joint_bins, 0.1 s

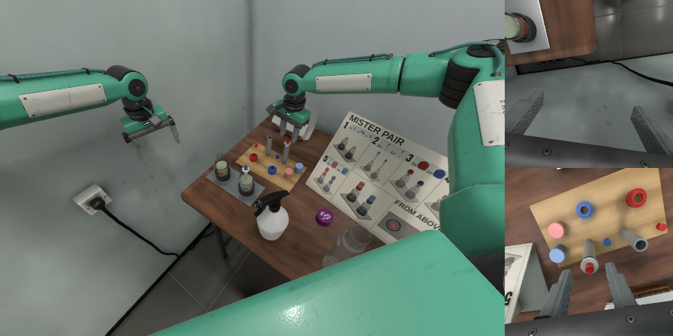R joints 101 47 -117 88 98 -71 -79, 646 -334 159, 0 0 -100, 89 45 0, 42. L joints 101 22 -111 78 105 -75 69, 678 103 205, -2 -3 -100, -29 96 -2, 110. Torso joints 631. Base. Head -18 49. Camera 130 -25 668, 62 -20 -76, -31 -95 0

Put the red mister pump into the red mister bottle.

125 127 128 127 127 130 128 97 128 128 128 128 128 128 128 255 128 128 128 128 128 128
